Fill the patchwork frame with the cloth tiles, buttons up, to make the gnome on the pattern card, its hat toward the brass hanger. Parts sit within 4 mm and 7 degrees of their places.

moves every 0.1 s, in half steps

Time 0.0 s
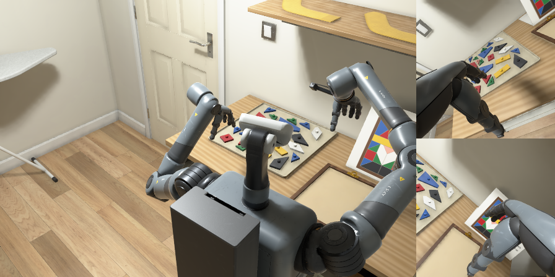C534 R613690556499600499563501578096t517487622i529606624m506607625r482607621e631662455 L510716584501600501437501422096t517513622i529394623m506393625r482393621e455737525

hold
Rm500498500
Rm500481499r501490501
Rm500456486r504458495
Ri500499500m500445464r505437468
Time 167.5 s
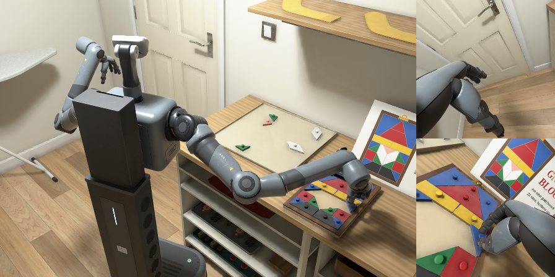C534 R629760527494600498567506574001t516533623i524557625m506544570r487541562e531720504 L373716707501600501460501408096t517513622i529394623m506393625r482393621e336738635

R506504502493498525500
R504502499495500517500
R504502499
R506500500499500502500
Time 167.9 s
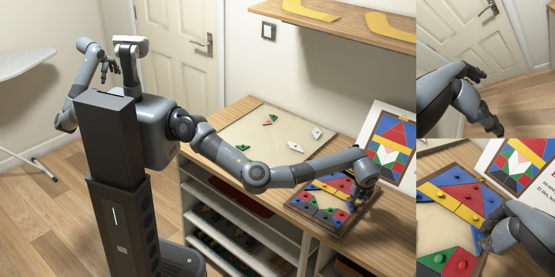C534 R630761527481598495564516575001t516533623i524557625m506544570r487541562e538715509 L373716707501600501460501408096t517513622i529394623m506393625r482393621e336738635

R508500500
R506502502500500494500
R499506502502500486500
R494508500501500482500
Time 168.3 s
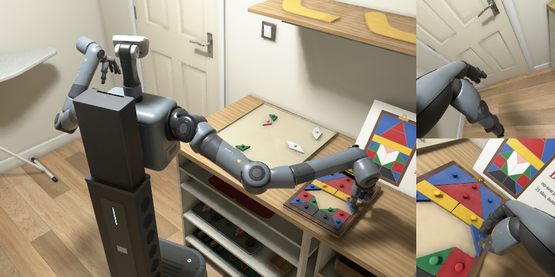C534 R631761528484599495565515575001t516533623i524557625m506544570r487541562e537716509 L373716707500600501460501408096t517513622i529394623m506393625r482393621e336738635

R492508498501500480500
R494508500502500484500
R498506501501500490500
R500504500
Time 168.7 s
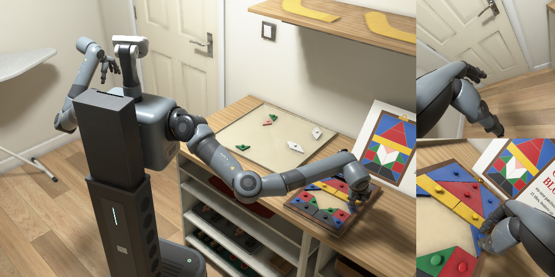C534 R630763527497600495566505575001t516533623i524557625m506544570r487541562e530721504 L373716707501600501460501408096t517513622i529394623m506393625r482393621e336738635

R500502500501500498500
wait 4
R500502500
R502504501
hold
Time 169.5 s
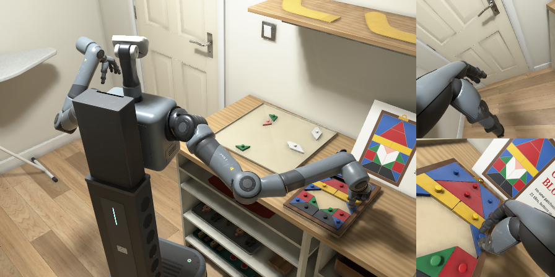C534 R630763528498600496566505575001t516533624i524557625m506544570r487541562e530721504 L373716707501600501460501408096t517513622i529394623m506393625r482393621e336738635

hold
R501502498t501503500
R501500498t501502500i500499500
Rt500500499i500501500
R500500500t500499500i500501500
R500498500t500498500i500502500
R500496500t500497500i500502500
R500490500t500496500i500504500
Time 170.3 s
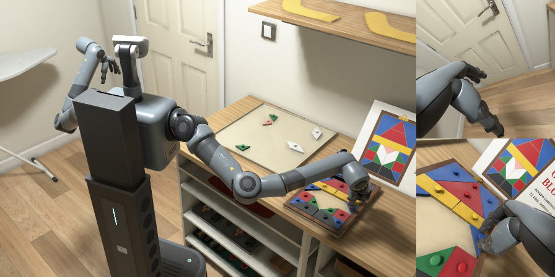C534 R630762527498600496566505575005t516530624i525559625m506544570r487541562e530721504 L373716707501600501460501408096t517513622i529394623m506393625r482393621e336738635

R499484502t500493500i501509500m500500502r500499502e501490496
R498474508t500496500m500500503r500499503e502486494
R495468517m500500504r500499503e500488494
R487476542500496500500r500500502
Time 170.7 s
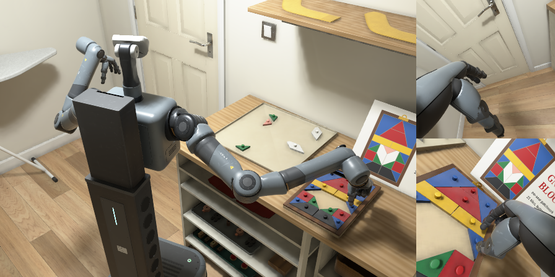C534 R630758529498600496566505575014t516525624i525567625m506544572r487540564e530719503 L373716707501600501460501408096t517513622i529394623m506393625r482393621e336738635

R477488571502494501500r500500502
R469496595502494501500
R462498612502492501500
R460500620500492500500
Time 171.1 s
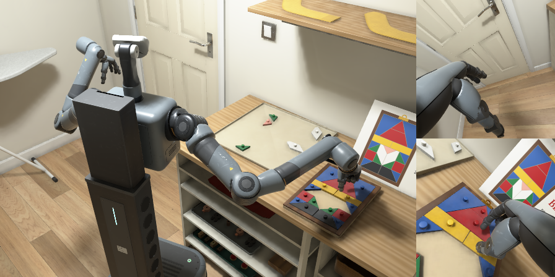C534 R625756545498600496563504578015t516525624i525568625m506544574r487540567e529722503 L373716707500600501460501408096t517513622i529394623m506393625r482393621e336738635

R460500620500492500500
R462500620502492501500
R463500618502492501500e520500520
R461498618502492499500e523498523
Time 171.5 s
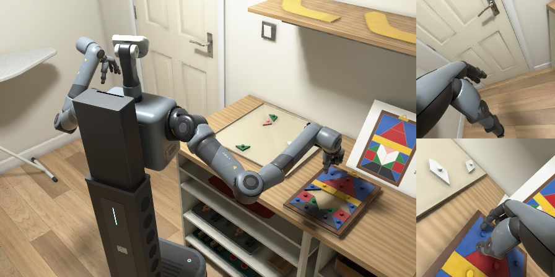C534 R615756575498600496557504582015t516525624i525568625m506544574r487540567e532723507 L373716707500600501460501408096t517513622i529394623m506393625r482393621e336738635

R461498618502492499500e527500530
R460498620502492501500e532498537
R460500620502492501500
R463500618502492499500
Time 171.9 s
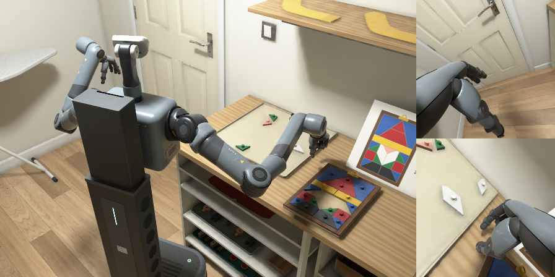C534 R608756598499600497553504585015t516525624i525568625m506544574r487540567e539722515 L373716707500600501460501408096t517513622i529394623m506393625r482393621e336738635

R461498618504490499500
R461498618504492499500
R463500618502492499500
R463500618502492501500
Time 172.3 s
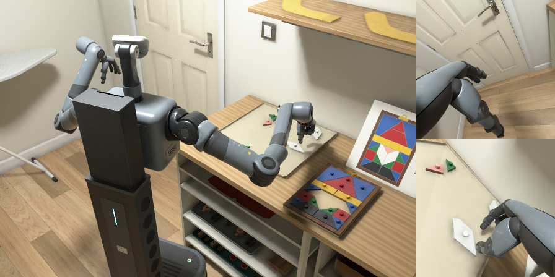C534 R598756627499600498547502588015t516525624i525568625m506544574r487540567e546721529 L373716707500600501460501408096t517513622i529394623m506393625r482393621e336738635

R463498618502492501500
R462498620502492499500
R460498620502492499500
R460500620502492499500
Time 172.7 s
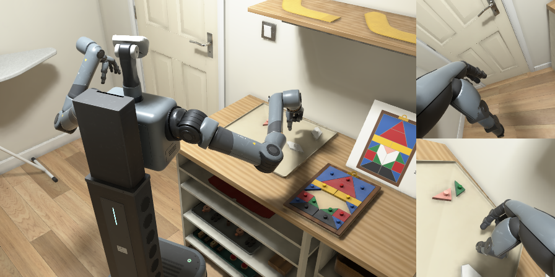C534 R590756654499600498541502591015t516525624i525568625m506544574r487540567e551723549 L373716707500600501460501408096t517513622i529394623m506393625r482393621e336738635

R462500620502492499500
R462502620502492499500
R461506618502492499500
R464514604502492499500
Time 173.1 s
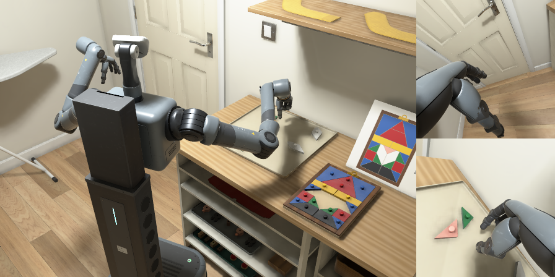C534 R582756676500600499537501593015t516525624i525568625m506544574r487540567e549724572 L373716707500600501460501408096t517513622i529394623m506393625r482393621e336738635

R472522584502494501500
R482524553502496501500
R491520527
R497512510
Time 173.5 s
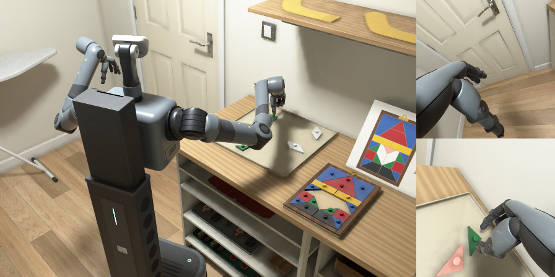C534 R577760692499600499533501594015t516525624i525568625m506544574r487540567e545725584 L373716707500600501460501408096t517513622i529394623m506393625r482393621e336738635

hold
hold
hold
R498514499t500505500i499494500
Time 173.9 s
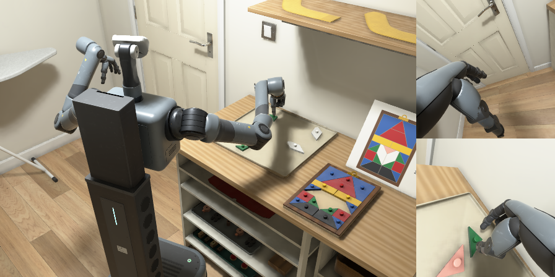C534 R577761693500600500533500594014t516525624i525568625m506544574r487540567e545725585 L373716707501600501460501408096t517513622i529394623m506393625r482393621e336738635

R498526499
R498526499t500505500i499494500
R501518498t500504500i499493500
R501510498t500504500i499494500
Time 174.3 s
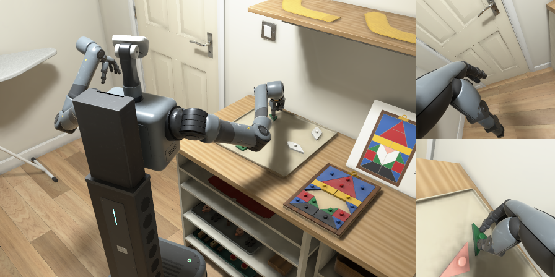C534 R577766693500600500533500594004t516531624i525560626m506544574r487540567e544727584 L373716707501600501460501408096t517513622i529394623m506393625r482393621e336738635

Rt500504500i499493499
Rt500499500i499492499
Rt501503499i500495498
Rt501505499i500495498m500500498r500500498
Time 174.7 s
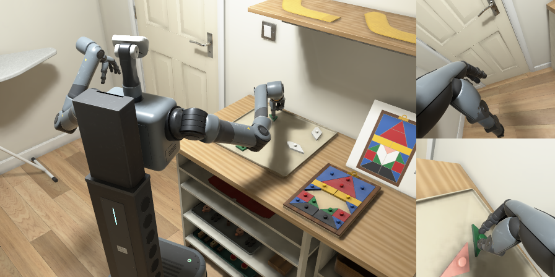C534 R577766693500600500533500594003t516531624i524556625m506544574r487540567e544727584 L373716707501600501460501408096t517513622i529394623m506393625r482393621e336738635

R500498500i500497498m500500497r500500497
R500482500t501505499m500500497
R501464498m500500497r500500497
R502448492501502498500r500501498
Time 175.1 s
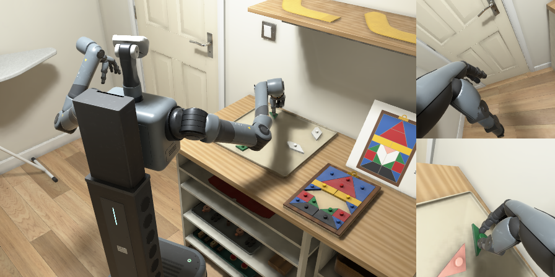C534 R577763693500600500533500594002t516532624i524557625m506544571r487540564e545726584 L373716707501600501460501408096t517513622i529394623m506393625r482393621e336738635

R503442482500506500500
R505458458500516500500
R510482430500526500500
R515496405500534500500
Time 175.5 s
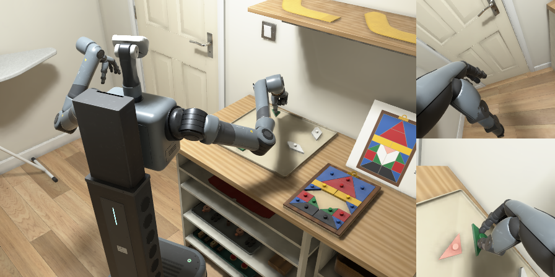C534 R578754681500600500547500589002t516532624i524557625m506544570r487541562e548725576 L373716707501600501460501408096t517513622i529394623m506393625r482393621e336738635

R517500387499540502500
R517502380499544502500
R517502380500544500500e502502399
R519502381498544499500
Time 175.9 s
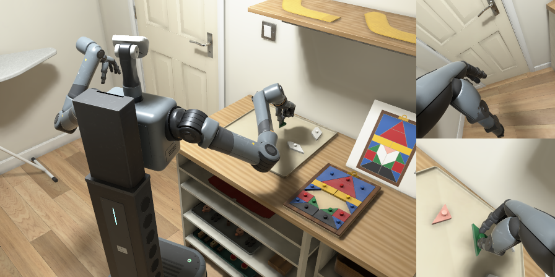C534 R582754659500600501569499572002t516532624i524557625m506544570r487541562e549728554 L373716707501600501460501408096t517513622i529394623m506393625r482393621e336738635

R519500381498544501500
R517502380498544501500
R517502378498544501500
R519502379498544501500
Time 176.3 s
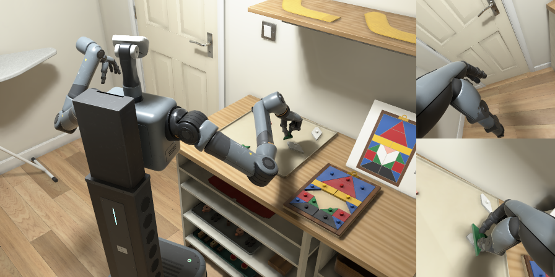C534 R586754633500600501589500546002t516532624i524557625m506544570r487541562e545728535 L373716707501600501460501408096t517513622i529394623m506393625r482393621e336738635

R519502381498544499500
R519502381498544499500
R517502378498544501500
R517502378498544501500
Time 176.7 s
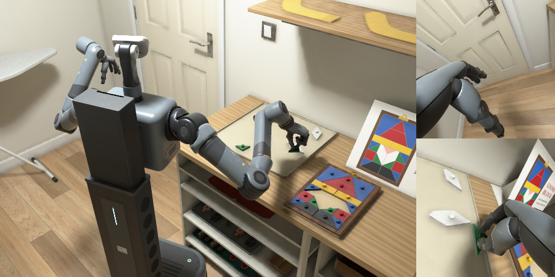C534 R590754603500600501599500511002t516532624i524557625m506544570r487541562e537731520 L373716707501600501460501408096t517513622i529394623m506393625r482393621e336738635

R519502381498546499500
R519502381498546499500e456506453
R519502379498544501500e455504457
R519502379499544502500e456506464
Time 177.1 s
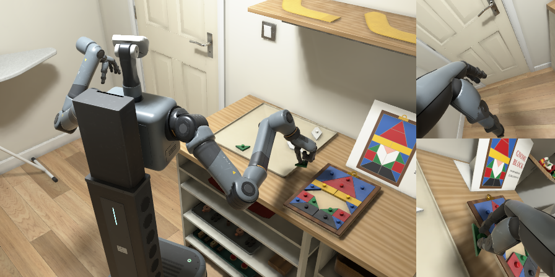C534 R594754581500600501598500482002t516532624i524557625m506544570r487541562e526733509 L373716707501600501460501408096t517513622i529394623m506393625r482393621e336738635

R517502380500544500500e457508468
R518504385498544499500e462506473
R516508392498540501500e466504479
R512518414498530501500
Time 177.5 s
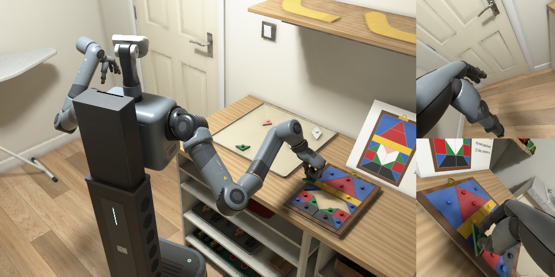C534 R597755554500600501587501450002t516532624i524557625m506544570r487541562e518735503 L373716707501600501460501408096t517513622i529394623m506393625r482393621e336738635

R509524442498522499500
R506522470498512499500
R501518490
R501510498
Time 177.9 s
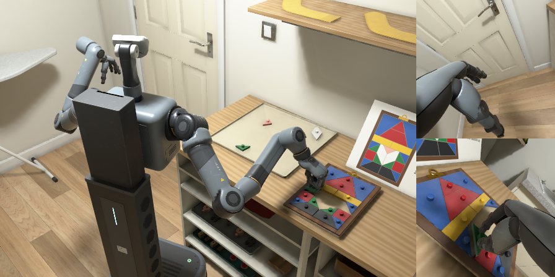C534 R598759548500600500583500444002t516532624i524557625m506544570r487541562e514736502 L373716707501600501460501408096t517513622i529394623m506393625r482393621e336738635

R500504500
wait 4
R500498500
hold
R500498500
hold
hold
hold
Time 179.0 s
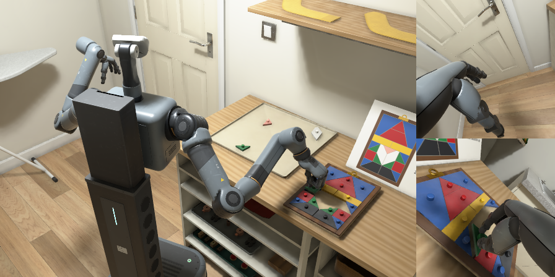C534 R598759548500600500583500444002t516532624i524557625m506544570r487541562e514736502 L373716707501600501460501408096t517513622i529394623m506393625r482393621e336738635

R502504501500498500500
R502508501500496500500
R500510500
R500510500
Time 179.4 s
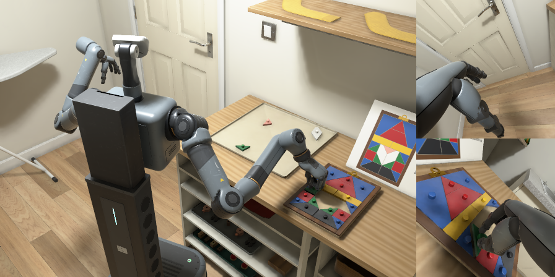C534 R599761548500600500584500445002t516532624i524557625m506544570r487541562e514736502 L373716707501600501460501408096t517513622i529394623m506393625r482393621e336738635

R500510500
R500508500
R498508499
R498506501
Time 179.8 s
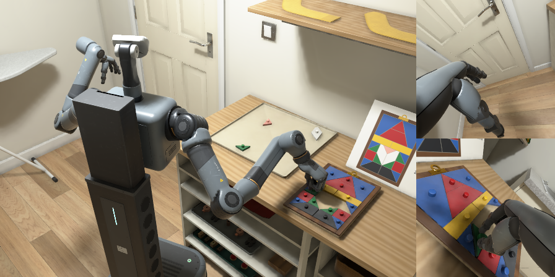C534 R598763548500600500584500445002t516532624i524557625m506544570r487541562e513736502 L373716707501600501460501408096t517513622i529394623m506393625r482393621e336738635

R498504501
R498502501
R498504501
hold
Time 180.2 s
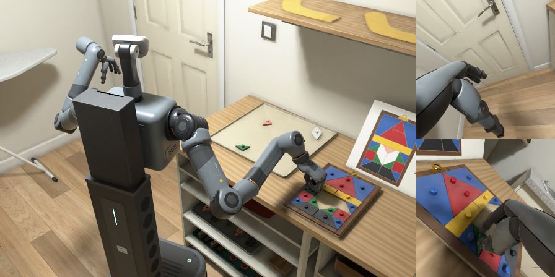C534 R598763549500600500584500445002t516532624i524557625m506544570r487541562e513737502 L373716707501600501460501408096t517513622i529394623m506393625r482393621e336738635

R500502500
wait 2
R500500500t501503499i500497499
R500498500t500501500i500499500
Rt500499500i500501500
R500498500t500499500i500501500
